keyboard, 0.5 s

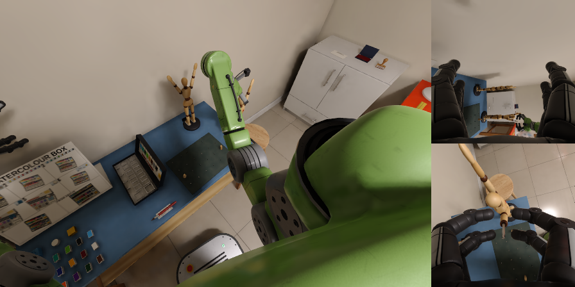R 97 518 584, 38 85 37, 47 17 -87, 22, tips 18 -19 130, 18 19 131, -18 19 131, -18 -19 131. L -617 392 335, 10 19 98, 32 -94 15, 126, tips 19 74 147, 18 -74 146, -18 -74 147, -18 74 147. Base. Head -30 56. Camera 1639, 0 83 56, 100 0 0

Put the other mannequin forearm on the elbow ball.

R> a2 r9 s3
